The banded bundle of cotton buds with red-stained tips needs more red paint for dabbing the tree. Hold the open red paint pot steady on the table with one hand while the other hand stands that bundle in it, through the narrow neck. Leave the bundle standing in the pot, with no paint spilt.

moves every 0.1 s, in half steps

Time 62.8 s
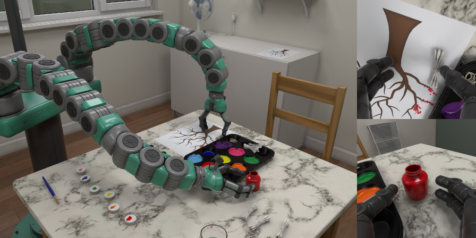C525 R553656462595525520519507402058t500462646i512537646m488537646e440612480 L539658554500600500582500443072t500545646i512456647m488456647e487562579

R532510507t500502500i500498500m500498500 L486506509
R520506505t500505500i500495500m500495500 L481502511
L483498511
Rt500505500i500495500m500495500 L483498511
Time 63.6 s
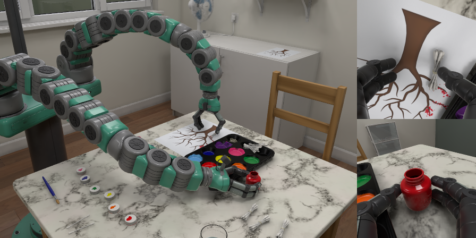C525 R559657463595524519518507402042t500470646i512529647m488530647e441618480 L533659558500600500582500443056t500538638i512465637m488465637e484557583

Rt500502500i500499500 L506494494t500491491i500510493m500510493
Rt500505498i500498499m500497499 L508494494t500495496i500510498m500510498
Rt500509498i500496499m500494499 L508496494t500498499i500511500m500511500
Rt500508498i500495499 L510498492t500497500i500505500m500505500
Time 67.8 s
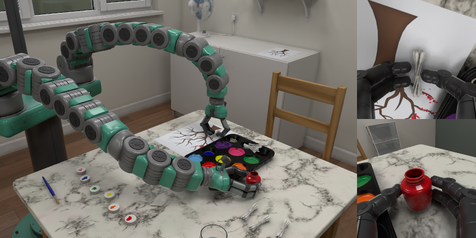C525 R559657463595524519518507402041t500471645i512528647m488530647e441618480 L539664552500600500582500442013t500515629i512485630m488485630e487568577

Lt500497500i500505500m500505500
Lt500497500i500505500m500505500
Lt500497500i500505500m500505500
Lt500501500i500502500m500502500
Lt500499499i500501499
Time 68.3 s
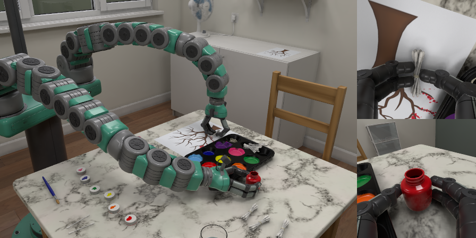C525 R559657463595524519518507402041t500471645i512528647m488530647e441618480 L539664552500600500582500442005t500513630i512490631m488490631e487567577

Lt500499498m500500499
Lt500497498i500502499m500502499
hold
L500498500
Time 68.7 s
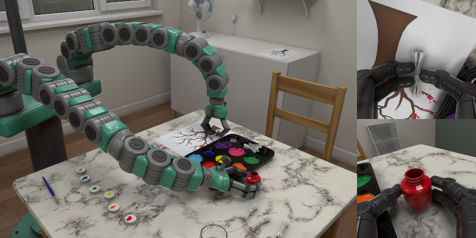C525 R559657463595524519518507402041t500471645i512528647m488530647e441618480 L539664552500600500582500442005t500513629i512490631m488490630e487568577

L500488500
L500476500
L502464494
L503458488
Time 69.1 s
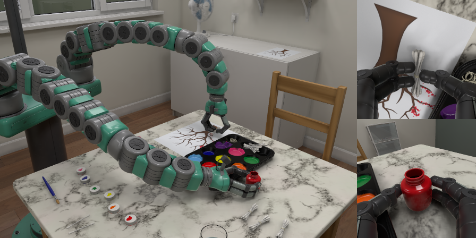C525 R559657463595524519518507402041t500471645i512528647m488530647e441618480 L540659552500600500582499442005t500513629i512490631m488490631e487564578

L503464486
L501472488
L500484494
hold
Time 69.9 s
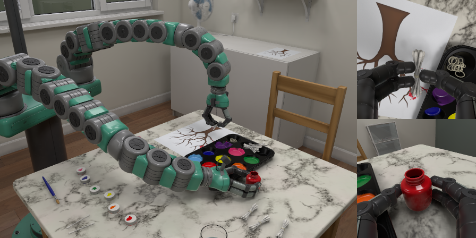C525 R559657463595524519518507402041t500471645i512528647m488530647e441618480 L540651549501600499581499441005t500513629i512490631m488490631e486561576

L507440468485526487500
L508430458479536483500
L506430450477540481500
L509440444477542477500
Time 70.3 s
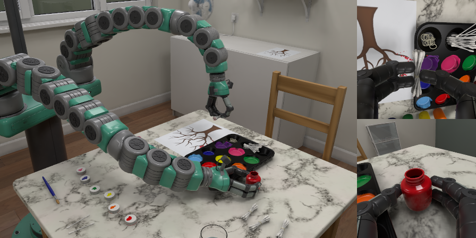C525 R559657463595524519518507402041t500471645i512528647m488530647e441618480 L543636538512598482560478423005t500512629i512490631m488490631e482549580

L509454444477542473500
L507464444477542471500
L507476444479542469500
L507482442482540467500
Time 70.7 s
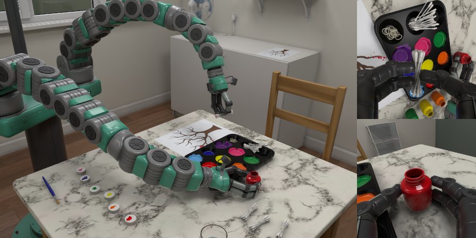C525 R559657463595524519518507402041t500471645i512528647m488530647e441618480 L545629526524589462526456414005t500512629i512490631m488490631e479543583

L509486442482538463500t500498500i500502499m500502499
L507494442482538461500
L507500442484536459500
L507504442484534457500
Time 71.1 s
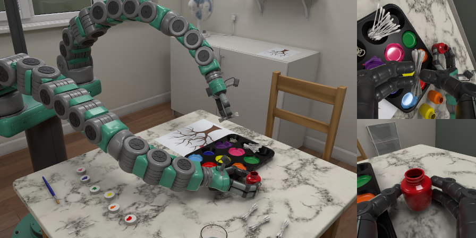C525 R559657463595524519518507402041t500471645i512528647m488530647e441618480 L547627513534576444488444418005t500512630i512490631m488491630e476545584

L505508442486532457500
L505510444488528457500
L505510446488526455500e475568481
L506510448490522453500e469576473
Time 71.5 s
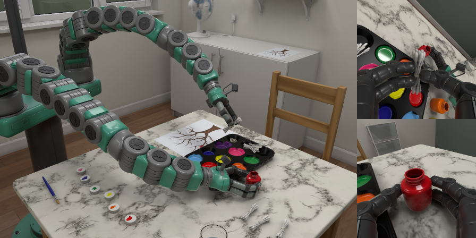C525 R559657463595524519518507402041t500471645i512528647m488530647e441618480 L548628500542558430454447429004t500512630i512491631m488491630e473557581

L508508452490518455500e462582462
L506510454492516460500e458588456
L510506458494512462500e460590452
L508506458494510464500e462590452
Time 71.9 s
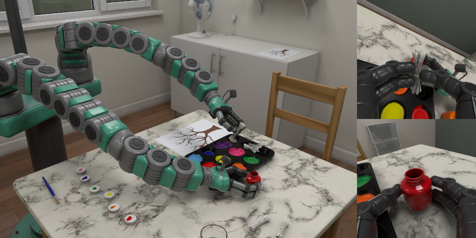C525 R559657463595524519518507402041t500471645i512528647m488530647e441618480 L550629492547544424435459436004t500512630i512491631m488491630e466573573

L508504460494510466500e468590456
L510504460493508468500e474592459
L508506458493508468500e480594463
L510504454494508466500e488596467
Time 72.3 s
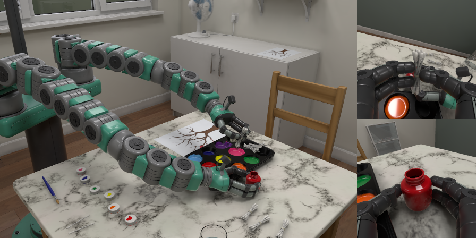C525 R559657463595524519518507402041t500471645i512528647m488530647e441618480 L553629482550529418421476443004t500512630i512491631m488491630e462591564

L512508453494506466500e495598472
L514510451493504468500e505598474
L517518443493504470500e519596477
L523522437495504472500e535592480
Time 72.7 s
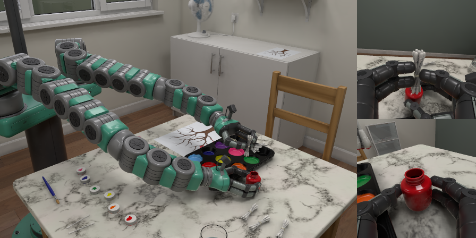C525 R559657463595524519518507402041t500471645i512528647m488530647e441618480 L557631470552515416416493447004t500512630i512491631m488491630e464608559

L525526445495502480500e541574486
L522528459495502488500e540554492
L517526469496502492500e534540498
L511526482e524534501
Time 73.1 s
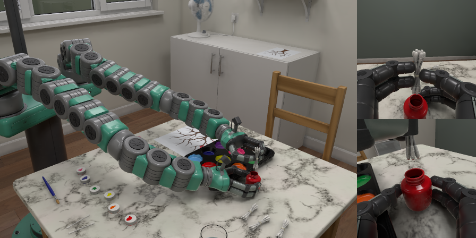C525 R559657463595524519518507402041t500471645i512528647m488530647e441618480 L561636462552510415415500448004t500512630i512491631m488491630e473619556

L504522492e512526503
L500512498e504516502
L498504498e500506500
Le500502500
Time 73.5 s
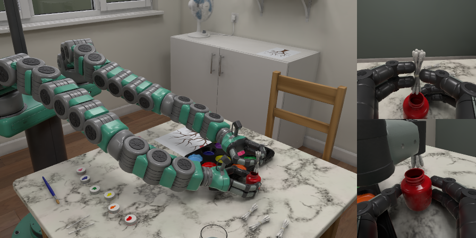C525 R559657463595524519518507402041t500471645i512528647m488530647e441618480 L562639461552509415415500448004t500512630i512491631m488491630e474622556

hold
L500500500
Rt500506499i500494498m500493498
L496504504
L494508508e488500499
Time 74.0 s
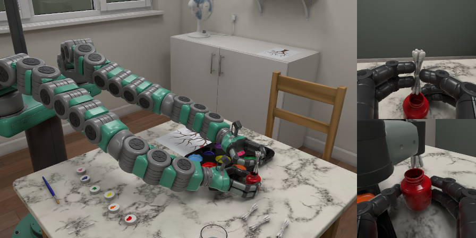C525 R559657463595524519518507402040t500471646i512528646m488529646e441618480 L561639462552509415415500448004t500512630i512491631m488491630e474623557

L494506506e488498497
Le496498500
hold
hold
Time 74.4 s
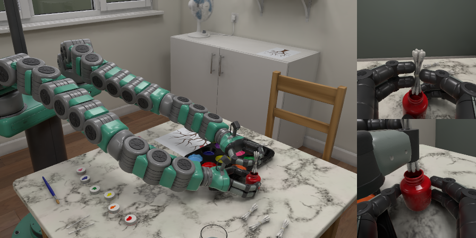C525 R559657463595524519518507402040t500470646i512527646m488529646e441618480 L561640462552509415415500448004t500512630i512491631m488491630e473622557

L500506500
L500512500e500504500
L500514500t500498499e500502498
L500514500i500502500m500501500e502502500
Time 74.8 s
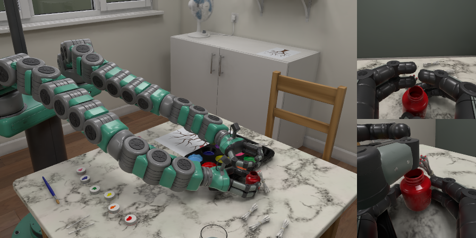C525 R559657463595524519518507402040t500470646i512527646m488529646e441618480 L561642462552509415415500448001t500511629i512492630m488492630e473623556

L500516500t500498501i500501501m500501501e502504500
L500516500t500496501i500504501m500504501e502506500
L500510500t500496501e502504500
Ri500496499m500495499 Lt500499499i500501499m500501499
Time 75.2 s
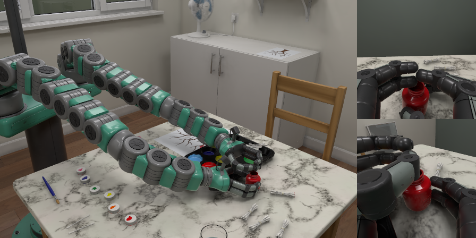C525 R559657463595524519518507402040t500470646i512527646m488529646e441618480 L561645462552509415415500448000t500507630i512495631m488495631e474624557

Lt500498499i500502499m500502499
Li500502499
Lt500498499
hold
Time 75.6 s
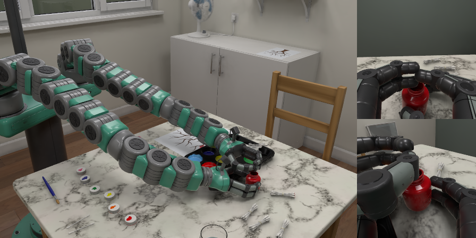C525 R559657463595524519518507402041t500470646i512528646m488529646e441618480 L561645462552509415415500448000t500506629i512496630m488496630e474624557

L500500500
hold
hold
hold
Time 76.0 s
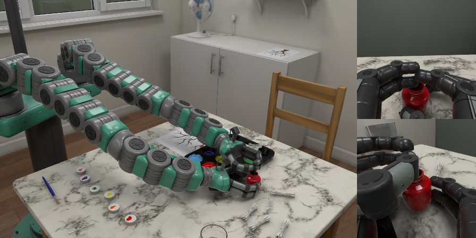C525 R559657463595524519518507402041t500470646i512528646m488529646e441618480 L561645462552509415415500448000t500506629i512496630m488496630e474624557

hold
hold
Rt500504499i500498500m500497500 L496488510e492470498
Rt500501500i500499500m500499500 L489476522504500500500e482438497
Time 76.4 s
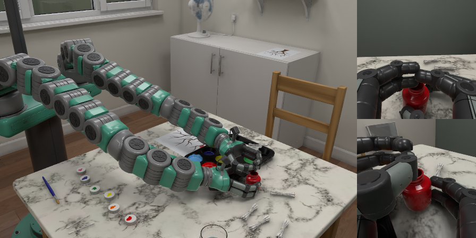C525 R559657463595524519518507402041t500470646i512528646m488529646e441618480 L560645463552509415415500448000t500506629i512496630m488496630e473622556

Rt500499500i500501500m500501500 L478474539510502502500e474414505
R500500500t500498500i500502500m500502500 L469488557518502507500e469406519
Rt500498500i500502500m500502500 L467496565522502507500e477400529
Rt500497500i500503500m500503500 L467502563524504507500e492400538
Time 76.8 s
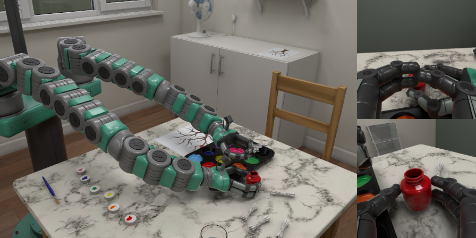C525 R559657463595524519518507402045t500468646i512530646m488531646e441618480 L555641474551519416414503449000t500506629i512496630m488496630e467604560

R496498500t500494500i500506500m500506500 L467502555522506509500e504404542
R482494497m500505500 L474502541518506509500
R466488492 L483500527514504505500
R453480486500502502500i500503500 L491502516
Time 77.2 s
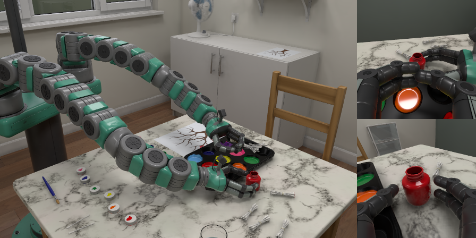C525 R555655462595524519518507402055t500463646i512535646m488536646e440613481 L549642483548531418413505451000t500506629i512496630m488496630e467590567

R441476479498504506500 L498500506504502502500
R435462469496506508500
R432460457496508510500
R430454451493510512500
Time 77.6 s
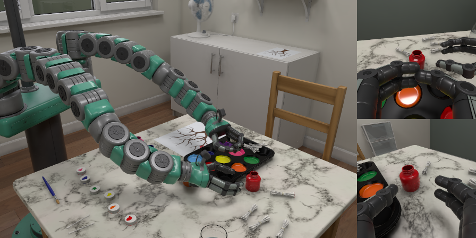C525 R541649455595528513512505401056t500462646i512536646m488536646e433595478 L549642484547532418412505452000t500506629i512496630m488496630e468588568

R430454451493512514500
R432456451493512514500
R440462457495510512500
R458468466496508508500
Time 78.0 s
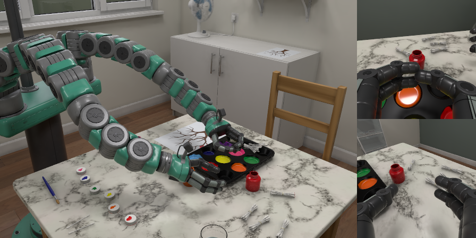C525 R527640445594535503503501400056t500462646i512536646m488536646e421578473 L548642484546533418412505452000t500506629i512496630m488496630e468588568

R471484479498504506500
R486490489498502504500
hold
hold
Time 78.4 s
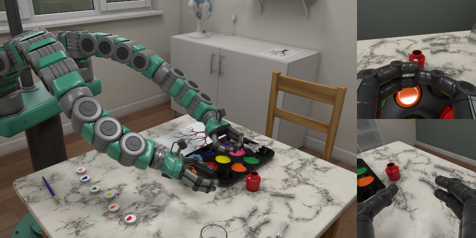C525 R524638442593537501501500400056t500462646i512536646m488536646e418573472 L548642484547533418412505452000t500506629i512496630m488496630e468588568

hold
hold
Rt500502500i500500501m500500501
Rt500516503i500492503m500492503
Rt500538503i500487507m500488507
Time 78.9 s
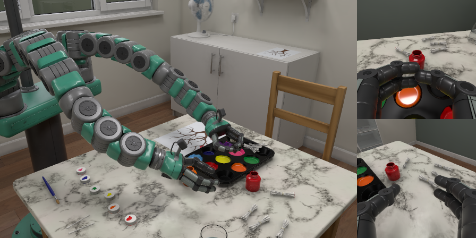C525 R523638442593538500501500400047t500470648i512534648m488534648e418573472 L548642484547533418412505452000t500506629i512496630m488496630e468588568

Rt500557495i500483509m500483509
Rt500563482i500480506m500480506
Rt500546480i500482502m500482502
Rt500523486
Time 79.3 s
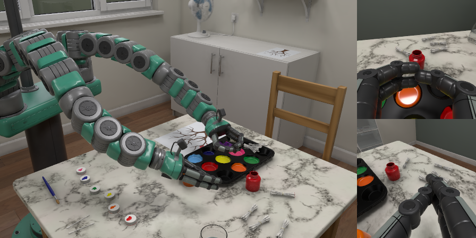C525 R523638442593538500501500400000t500521644i512523657m488523657e418573472 L548642484547533418412505452000t500506629i512496630m488496630e468588568

Rt500518487
Rt500516489i500488499m500488499
Rt500518486 Lt500500501i500500501m500500501
Rt500516488i500488499 Lt500507507i500493506m500493506
Rt500517486i500489499m500488499 Lt500531518i500468518m500467518
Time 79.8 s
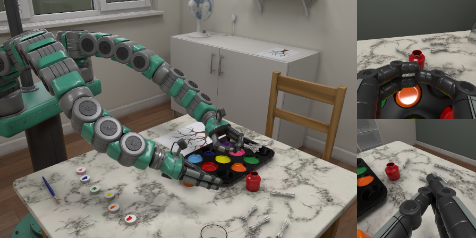C525 R523638442593538500501500400000t500522643i512524658m488525658e418573472 L548642484547533418412505452000t500507630i512496631m488495631e468588568

Rt500516487i500490499m500488499 Lt500555518i500444518m500448519
Rt500517486i500492499m500490499 Lt500558509i500441510m500445511
Rt500518485m500489499 Lt500539500i500458499m500458499
Rt500519483m500488499 Lt500518497i500479496m500477496
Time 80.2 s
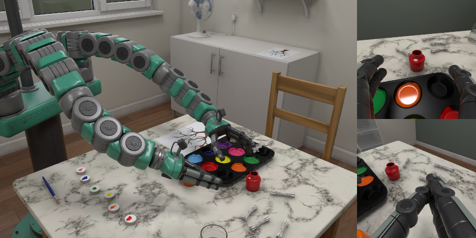C525 R523638442593538500501500400000t500521643i512524658m488524658e418573472 L548642484547533418412505452113t500566648i512435649m488438650e468588568

Rt500518484i500491499m500489499 Lt500509498i500491497m500488497
Rt500518483i500490499
Lt500503499
Rt500517484i500491499m500490499 Lt500496500i500503500m500504500
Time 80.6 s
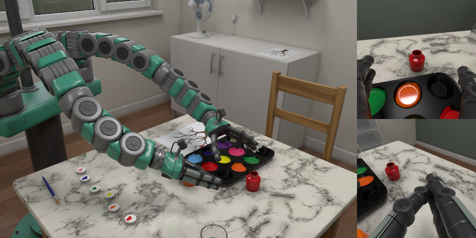C525 R523638442593538500501500400000t500520643i512524658m488523658e418573472 L548642484547533418412505452126t500575646i512427647m488426647e468588568

Rt500516485i500492499 L502504496t500490500i500509500m500510500
Rt500518483i500493499 L504508492t500488500i500512500m500511500
Rt500516485i500493499 L509510488t500490499i500511499m500510499
Rt500518483i500492499m500491499 L511512484t500493499i500511499m500510499
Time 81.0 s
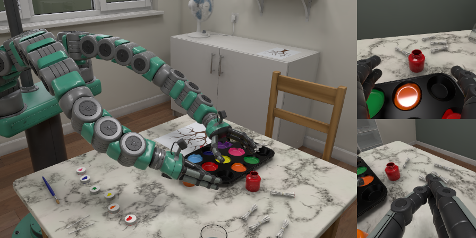C525 R523638442593538500501500400000t500520642i512523658m488523658e418573472 L549643482546533418412505452107t500563646i512439647m488438647e468590566

Rt500515485i500491499 L511516482t500494500i500511500m500511500
L509520480t500495500i500513500m500512500
Rt500515485 L511522482t500494500i500513500m500512500
Ri500493499m500492499 L511520480t500493500i500512500m500512500
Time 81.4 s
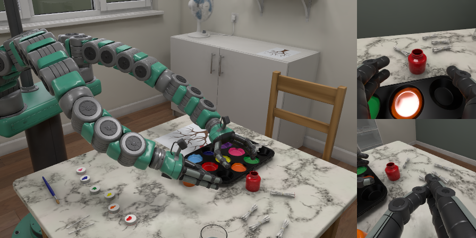C525 R523638442593538500501500400000t500518642i512522658m488522658e418573472 L552647478546533418412505453087t500556646i512453646m488451647e470595563

Rt500516484m500493499 L511516480t500492500i500505500m500511500
Rt500516485 L511516482t500491500i500505500m500505500
L511516482t500491500i500504500m500505500
Rt500517484i500493499 L511514482t500491500
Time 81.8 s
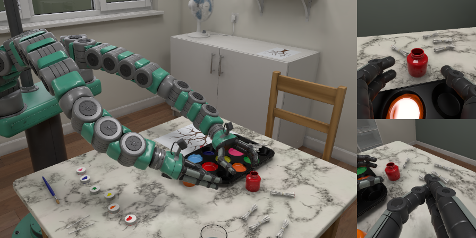C525 R523638442593538500501500400000t500518642i512521657m488521658e418573472 L554651474546533418412505452069t500546646i512460646m488460647e472601560

Rt500516485 L509512482t500502500i500501500m500502500
L509512484t500497500i500505500m500505500
Rt500517484 L507512484t500497500i500501500m500501500
Rt500517485i500494500 L507510486t500497500i500501500m500501500
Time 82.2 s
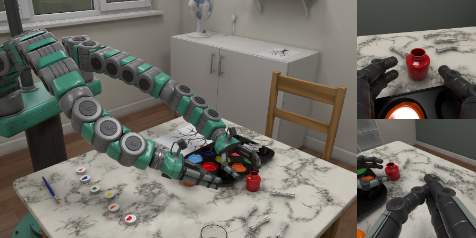C525 R523638442593538500501500400000t500517641i512521657m488521658e418573472 L556653471547533418412505452061t500542646i512464646m488464647e474605559

L505510486i500499500m500499500
Rt500517484i500495500 L509510488t500498500m500499500
Ri500496500 L507508486
Ri500493499 L509506488
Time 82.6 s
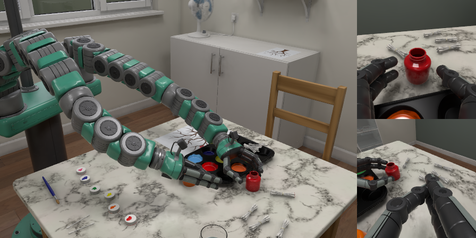C525 R523638442593538500501500400000t500517641i512522658m488521658e418573472 L558655468546533418412505452060t500540646i512463646m488463647e476609558

L509506486
L509506488
Ri500495500 L504506490
Ri500496500 L502506494
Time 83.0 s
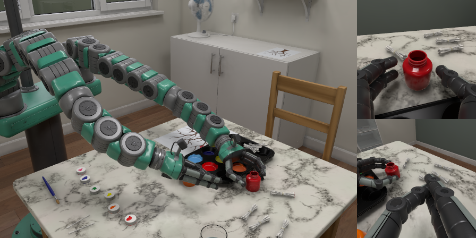C525 R523638442593538500501500400000t500518641i512521658m488521658e418573472 L559656465547533418412505452059t500539646i512463646m488463647e479612558

Ri500495499
Ri500492499
Ri500494499 L500502500
Ri500497500 Lt500496500i500504500m500504500
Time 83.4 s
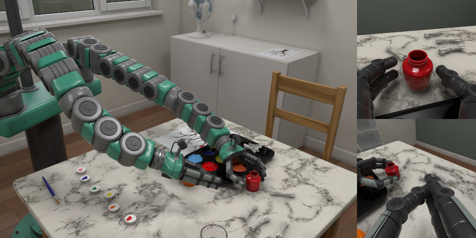C525 R524638442593538500501500400000t500518641i512521657m488521658e418573472 L559657465547533418412505452059t500539646i512463646m488463647e479613558

Ri500496500 Lt500495500i500505500m500505500
Ri500496500 Lt500495500m500505500
Ri500493499 Lt500495500i500505500m500505500
Ri500492499 Lt500494500i500505500m500505500
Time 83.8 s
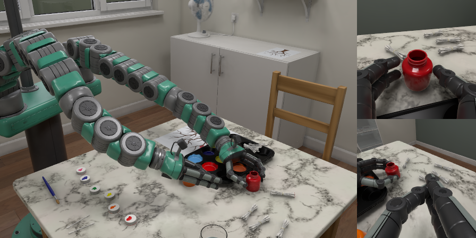C525 R524638442593538500501500400000t500518641i512522658m488521658e418573472 L559657465547533418412505452049t500534646i512468647m488468647e479613558

Lt500494500i500505500m500505500
Lt500494500i500505500m500505500
Lt500499500i500501500m500505500
Lt500497499i500501500m500502500
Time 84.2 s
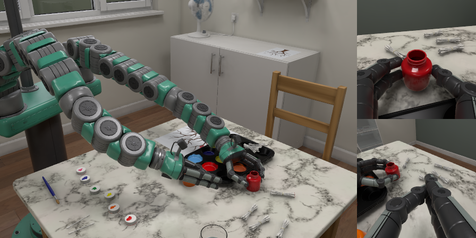C525 R523638442593538500501500400000t500517641i512521658m488521658e418573472 L559657465547533418412505452041t500530646i512471647m488472647e479613558

L500500500t500493498i500504499m500503499
Lt500491498i500505499m500504499
Lm500505498
Li500506499m500506498
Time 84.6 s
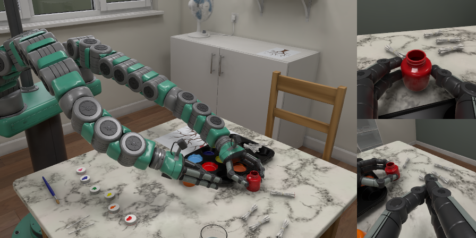C525 R523638442593538500501500400000t500517641i512521658m488521658e418573472 L559657465547533418412505452040t500529646i512471647m488472647e479613558

hold
hold
hold
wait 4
L510496506500498500500
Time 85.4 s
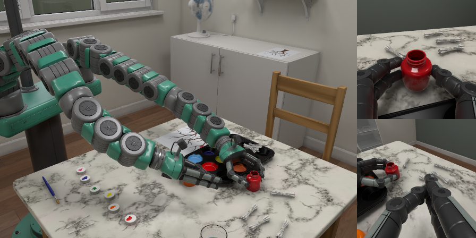C525 R523638442593538500501500400000t500517641i512521658m488521658e418573472 L559657465547533418412505452040t500529646i512471647m488472646e479613558

L519494515500496500500
L533494526500492500500
R502500500502500500500 L541498532500488500500
R512502505506504498500 L544500534500488500500
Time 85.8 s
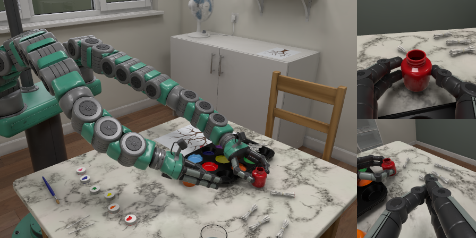C525 R524638442593538501501500400000t500517641i512521658m488521658e418573472 L566656470551533420415505447040t500529646i512471647m488472646e482612560

R526502511510510498500 L544500534500488500500
R541504520516516497500 L542500534500488500500
R555506525520520495500 L537500528500488500500
R561508527524524495500 L529502521
